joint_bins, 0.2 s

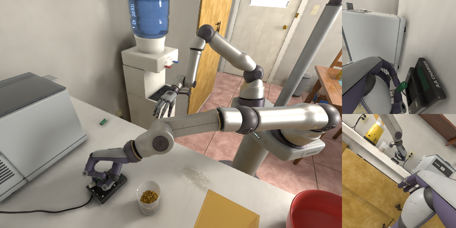R joints 13 46 122 -60 -48 -4, 579 -162 121, 36 38 -85, 59 62 52, 106, tips 17 -12 136, 28 115 137, 5 116 138, -18 116 134. L joints -4 79 22 -42 18 -31, 892 255 229, 58 49 -66, -74 65 -17, 0, tips 17 -38 113, 24 -62 114, 5 -33 88, -11 -29 78. Camera 747 550 700, -22 -76 -61, -97 25 3

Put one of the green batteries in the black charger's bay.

128 128 128 128 128 128 255 128 128 128 128 128 128 128 128 128 128 128 128 128 132 121 133 130 123 0 128 128 128 128 128 128 128 128 128 128 128 128
